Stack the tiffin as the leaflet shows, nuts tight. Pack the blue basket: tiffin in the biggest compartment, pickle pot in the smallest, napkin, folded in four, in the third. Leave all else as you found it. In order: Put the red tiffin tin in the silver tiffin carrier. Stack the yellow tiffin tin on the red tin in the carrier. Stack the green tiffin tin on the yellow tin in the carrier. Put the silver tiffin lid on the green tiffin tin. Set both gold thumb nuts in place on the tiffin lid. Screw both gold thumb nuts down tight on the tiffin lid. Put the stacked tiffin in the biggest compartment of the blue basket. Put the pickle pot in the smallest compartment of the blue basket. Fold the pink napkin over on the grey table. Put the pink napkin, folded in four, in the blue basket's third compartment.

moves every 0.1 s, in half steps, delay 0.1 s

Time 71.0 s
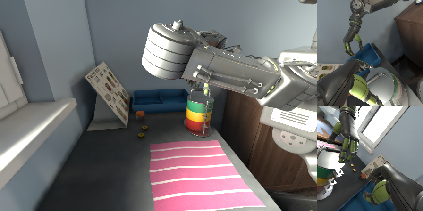C524 R536552462466591475426458448034t515522625i521572625m504572625r488572622l472574609e640541490 L546553418499600500511500401096t515512623i521396625m504394626r487394622l472400604e505506331

L502486501t500484501i500511500m500512499r500512500l500512505
L502468501t500483501l499505503
L503450499t500485501i500511500m500511500r500511500l500506503e509476495
L503442499t500488500i500510500m500512500r500511500l500510502e510470493
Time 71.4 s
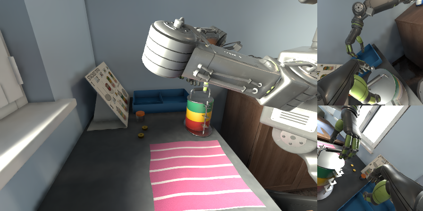C524 R536552462466591475426458448034t515522625i521572625m504572625r488572622l472574609e640541490 L546549418500600500511500401076t515497624i521407625m504405625r487405622l472405607e505504331

L503444499t500486500i500512500m500512500r500512500l500510502
L503456499t500494500i500511500m500512500r500512500l500512501
L502474501t500496500i500504500m500510500r500506500l500504500
L502488501t500498500i500505500m500505500r500505500l500504500
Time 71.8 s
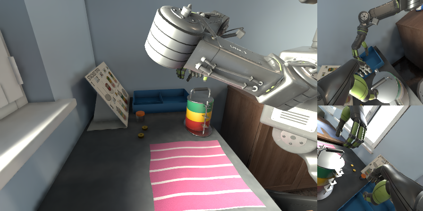C524 R536552462466591475426458448034t515522625i521572625m504572625r488572622l472574609e640541490 L546538418499600500511500401051t515486624i521420626m504419625r487419622l472419609e507499330

Lm500504500r500504500
Lt500499500i500502500m500501500
Lt501494499i500503499m500503499
Lt500498500i500502500m500501500 B500500503
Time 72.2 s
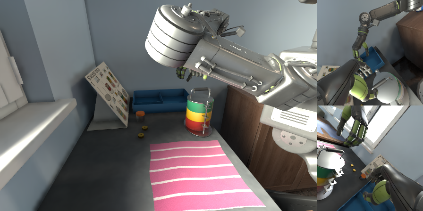C524 R536552462466591475426458448034t515522625i521572625m504572625r488572622l472574609e640541490 L546538418499600500511500401045t515484624i521424626m504423625r487423622l472421609e507499331

Li500499500 B499500512
Li500499500 B497499524
Lt500501500i500499500m500499500 B496499537
B495499548
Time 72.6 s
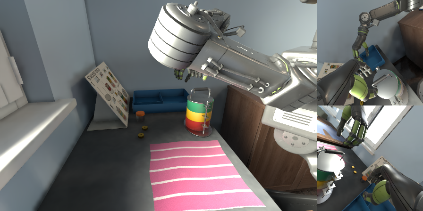C524 R532552458467591474428458444034t515522625i521572625m504572625r488572622l472574609e636541490 L545538414500600499516500401043t515482624i521424625m504424625r487423622l472421609e509499326

B494499558
B493498566
B493498572
B493498576
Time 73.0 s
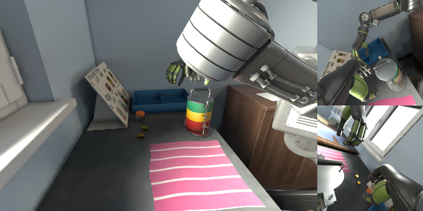C524 R520552437472591468440458432034t515522625i521572625m504572625r488572622l472574609e619541488 L541538396500600500534500406044t515482624i521424625m504423625r487423622l472421609e520499306

B493498577
B492498575
B492498574
B493498568
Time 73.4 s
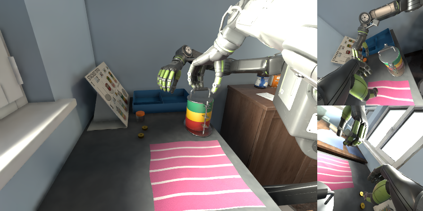C524 R511552409480591463457458420034t515522625i521572625m504572625r488572622l472574609e595541481 L540538374500600499554500416044t515482624i521424625m504423625r487423622l472421609e541499281

B494499561
B495499551
B496499540
B497499528
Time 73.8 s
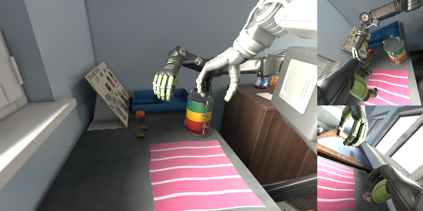C524 R508552386487591460471458414034t515522625i521572625m504572625r488572622l472574609e578541471 L543538357500600500568500427044t515482624i521424625m504423625r487423622l472421609e562499265

B499500516
hold
hold
hold
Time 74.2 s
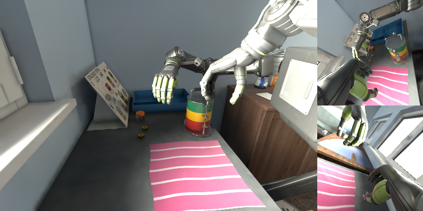C524 R508552381489591459475458413034t515522625i521572625m504572625r488572622l472574609e573541468 L544538353500600499571500430044t515482624i521424625m504423625r487423622l472421609e568499261

hold
hold
hold
hold
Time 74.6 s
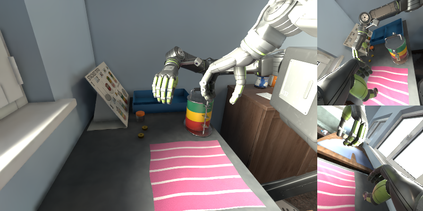C524 R508552381488591459475458413034t515522625i521572625m504572625r488572622l472574609e573541468 L544538353500600499571500429044t515482624i521424625m504423625r487423622l472421609e568499261

R497478505503504499500t500495500i500504500m500504500r500505500l500504500
R489462515505510498500
R467484538516526494500i500504500m500504500
R447518561525542490500
R435524573526550486500
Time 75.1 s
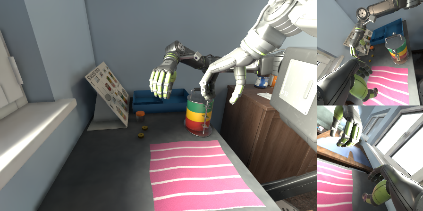C524 R505549385487593466466464414043t515518625i521575625m504576625r488577622l472578609e572536468 L544538353500600499571500429044t515482624i521424625m504423625r487423622l472421609e568499261

R433524572527550484500
R440546562526544483500e485470480
R449576553520538485500e489492481
R460598543514530489500
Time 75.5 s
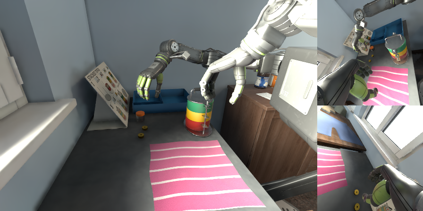C524 R491556401491599489434486426044t515517625i521576625m504576625r488577622l472578609e570529467 L544538354500600499571500430044t515482624i521424625m504423625r487423622l472421609e568499261

R469606534511522490500
R477596525508516493500
R484582519507512494500
R492560512504508497500
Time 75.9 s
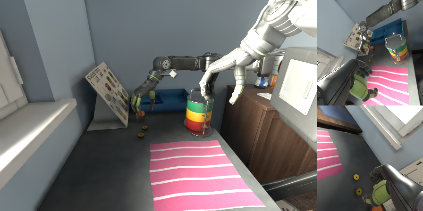C524 R483578409499600498421498439044t515517625i521576625m504576625r488577622l472578609e568534462 L544538354500600499571500429044t515482624i521424625m504423625r487423622l472421609e568499261

R498542504
R502520501
hold
R503498499
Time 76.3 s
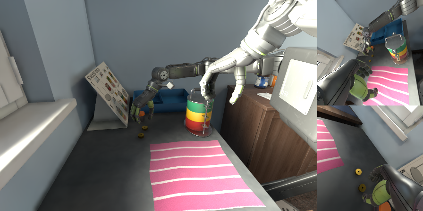C524 R482588411500600500419500442044t515517625i521576625m504576625r488577622l472578609e568539461 L544538353500600499571500429044t515482624i521424625m504423625r487423622l472421609e568499261

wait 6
R502496501
hold
hold
hold
R504520497
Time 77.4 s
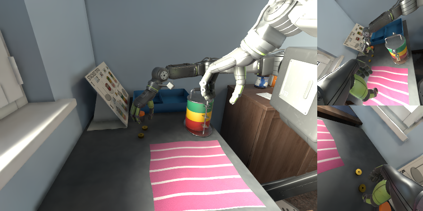C524 R482588410500600500419500442044t515517625i521576625m504576625r488577622l472578609e568539461 L544538353500600499571500429044t515482624i521424625m504423625r487423622l472421609e568499261

R505540494
R504546495e501518494
R503536499
R502520501
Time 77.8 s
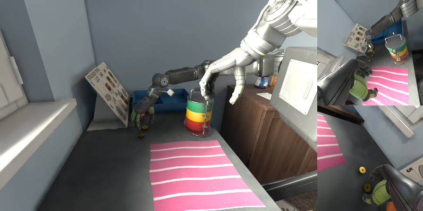C524 R482596409500600500419500442044t515517625i521576625m504576625r488577622l472578609e568542460 L544538353500600499571500429044t515482624i521424625m504423625r487423622l472421609e568499261

hold
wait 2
R502500501
R502504501
R502508501502500501500
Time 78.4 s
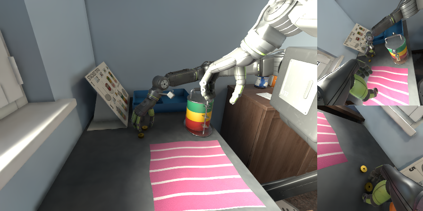C524 R482598409500600500419500442044t515517625i521576625m504576625r488577622l472578609e568543459 L544538353500600499571500429044t515482624i521424625m504423625r487423622l472421609e568499261

R502508501
R502508501
R502498501
hold
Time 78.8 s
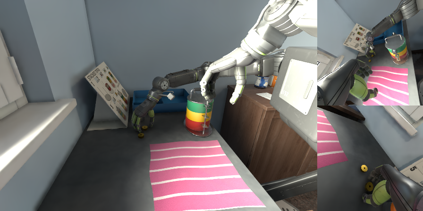C524 R482599409499600501419500442044t515517625i521576625m504576625r488577622l472578609e568544459 L544538353500600499571500429044t515482624i521424625m504423625r487423622l472421609e568499261

R502498501
hold
hold
hold
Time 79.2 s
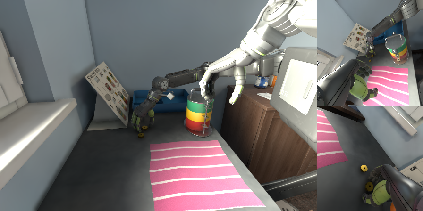C524 R482599410500600501419500442044t515517625i521576625m504576625r488577622l472578609e568544459 L544538353500600499571500430044t515482624i521424625m504423625r487423622l472421609e568499261

R502496501t500507500i500495500m500495500r500495500l500494500
R504494502498500499500
Rt500506500i500495500m500495500r500495500l500494500
R503496499t500505500i500495500m500495500r500494500l500494500
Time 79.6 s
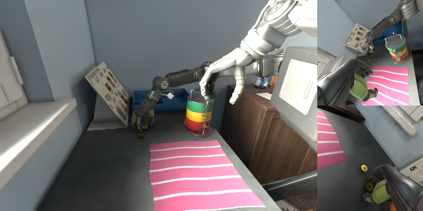C524 R483599410500600500419500442034t515523625i521572625m504572625r488572622l472573609e568544459 L544538353500600499571500429044t515482624i521424625m504423625r487423622l472421609e568499261

Rt500505500i500495500m500495500r500495500l500495500
Rt500505500i500495500m500495500r500494500l500495500
Rt500505500i500495500m500495500r500494500l500495500
Rt500500499i500495500m500498500r500494500l501495500
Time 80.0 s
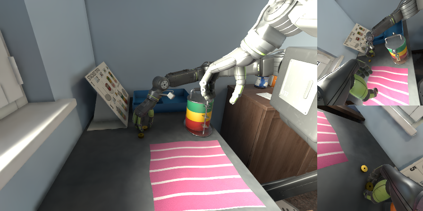C524 R483599409500600500419500442024t515528625i521566625m504567625r488566622l472567609e568544459 L544538353500600499571500429044t515482624i521424625m504423625r487423622l472421609e568499261

Ri500495500m500500499r500494500l501495500
Rt500504499i500499500m500498499r500497500
Rt501511498i500498499m500497499
Rt501514497i500497498m500496499
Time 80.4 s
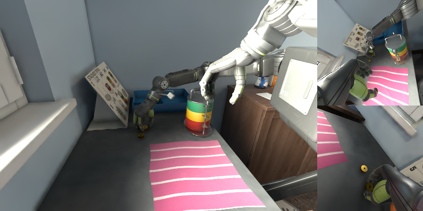C524 R483599409500600500419500442022t515528624i521563626m504566625r488560622l473561609e568544459 L544538353500600499571500429044t515482624i521424625m504423625r487423622l472421609e568499261

Rt500510498m500497499
Rt500510498i500495499m500496499
Rm500495499
hold
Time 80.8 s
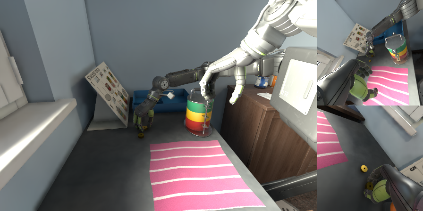C524 R483599409500600500419500442020t516530624i521564625m504566625r488560622l473561609e568544459 L544538353500600499571500429044t515482624i521424625m504423625r487423622l472421609e568499261

R502494501 L498498504
R501472503 L482498514
R503446504 L461498526500498500500
R510416511500490500500 L435498540
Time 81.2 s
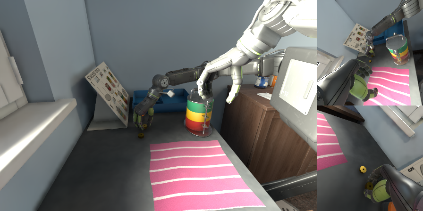C524 R483595409500600500419500442020t516530625i521564626m504566626r488560622l473561609e568543460 L541538355500600499571500430044t515483624i521424625m504423625r487423622l472421609e567499262

R519396520500478500500 L415498553500496500500
R530392534500462500500 L408498560500496500500e452490566
R541396546500448500500t500512497i499494498m501494498 L403498561502496501500e455490572
R547398551500440500500t500513496i499493498m501494497 L402500562501496503500
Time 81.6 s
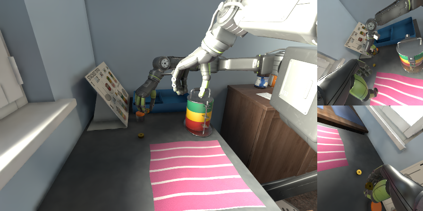C524 R487574415500600500432500426020t516530625i521564626m504566626r488560622l473561609e570535465 L523538366501600499573499431044t515483624i521424625m504423625r487423622l472421609e558497274

R551404551500434500500t500514496 L403506561501494503500
R556422546499432497500 L407522558
R558442541499430497500e498468495 L411542553502496501500e478516543
R561462535501430498500 L424566544e468532563
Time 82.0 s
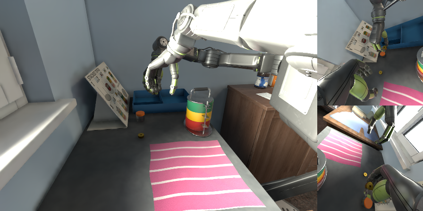C524 R498556425500600500474500403020t515530624i521564625m504566625r488560622l473561609e571528468 L502541379501600499575499434044t515482624i521424625m504423625r487423622l472421609e548498290

R563476532501430498500 L439582536499496502500
R565490526501430498500 L451598530
R567494522501430498500 L454600527501498503500
R568496519501430498500e506492505 L457602526502498501500
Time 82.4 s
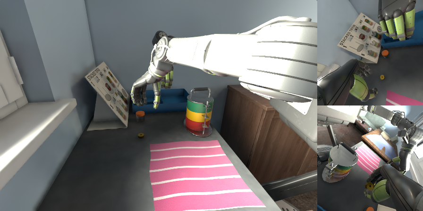C524 R511552432499600500525500403020t515530624i521564625m504566625r488560622l473561609e571525468 L488560387501600499576499435044t515482624i521424625m504423625r487423622l472421609e542507302

R570496515501430498500e509476513 L459600525e485560546
R573490510501430498500e517460517 L466590520501498503500e489550541
R575488504501430498500e520442518 L474574514e495546535
R577488501501432498500e525430514 L489558506e495536520
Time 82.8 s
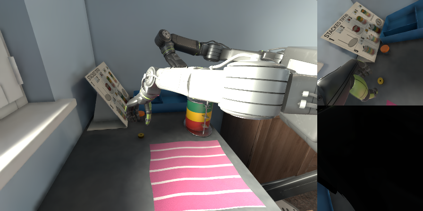C524 R526551435499600500570501429020t515530624i521564625m504566625r488560622l473561609e574520471 L480581392500600499577499436044t515482624i521424625m504423625r487423622l472421609e539519312

R575484495501434498500e524432509 L497538501
R567490494501442498500e520448505 L501518498
R556500493501452498500e514462502 L501506498
R535516496499470497500e509478500
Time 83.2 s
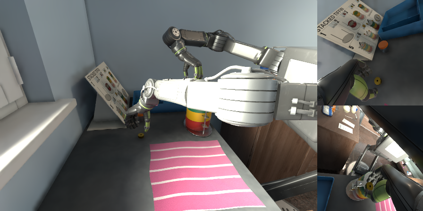C524 R540549434499600500594501467020t515530624i521564625m504566625r488560622l473561609e580507474 L479588393500600500577500436044t515482624i521424625m504423625r487423622l472421609e538524315

R514524498499488497500e501494498 L503498499
R504518497
hold
hold
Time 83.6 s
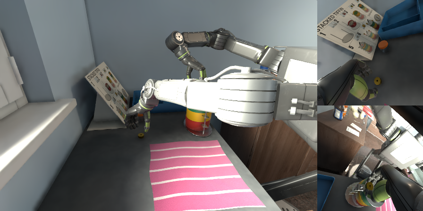C524 R543553434500600499597500476020t515530624i521564625m504566625r488560622l473561609e581504474 L479588393500600500577500436044t515482624i521424625m504423625r487423622l472421609e538524315

hold
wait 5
R502498496 L502498496
hold
hold
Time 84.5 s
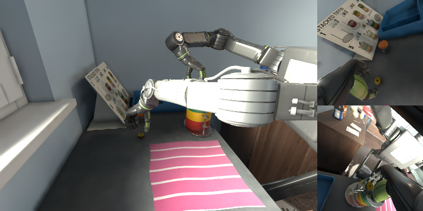C524 R543553434500600500597500476020t515530624i521564625m504566625r488560622l473561609e581504474 L479588393500600500577500436044t515482624i521424625m504423625r487423622l472421609e538524314

hold
L501518507
L502538514503498499500
L503546512
L500538504500500500500
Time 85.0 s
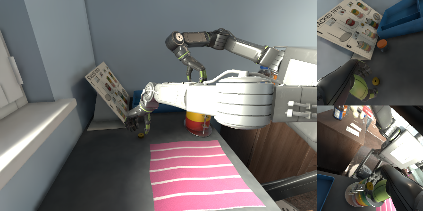C524 R543553434500600500597500476020t515530624i521564625m504566625r488560622l473561609e581504474 L479592394500600500577500436044t515482624i521424625m504423625r487423622l472421609e538527316

L502520501
L503504499
hold
hold
